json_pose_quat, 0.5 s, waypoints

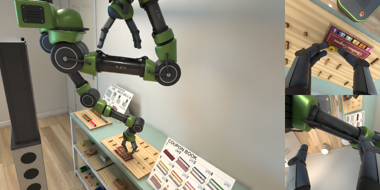R 233 -344 1628, 0 0 -100, 100 0 0, 126, tips 0 -75 146, 12 74 147, -12 74 147. L 464 -31 869, 4 -4 -100, -51 86 -6, 26, tips 0 22 146, 12 -21 146, -12 -21 146. Base. Camera -65 -999 1707, 50 79 -35, 86 -51 6
{"right": {"position": [0.233, -0.344, 1.628], "rotation": [0.002, -0.707, -0.707, 0.001], "gripper": 0.126, "thumb": [0.000, -0.075, 0.146], "index": [0.012, 0.074, 0.147], "middle": [-0.012, 0.074, 0.147]}, "left": {"position": [0.464, -0.031, 0.869], "rotation": [0.013, -0.266, 0.964, -0.027], "gripper": 0.026, "thumb": [0.000, 0.022, 0.146], "index": [0.012, -0.021, 0.146], "middle": [-0.012, -0.021, 0.146]}, "base": [0.000, 0.000, 0.000]}

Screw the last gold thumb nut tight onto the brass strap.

{"left": {"position": [0.462, -0.034, 0.869], "rotation": [0.021, -0.773, 0.633, -0.015], "gripper": 0.027, "thumb": [0.000, 0.023, 0.145], "index": [0.012, -0.022, 0.147]}}
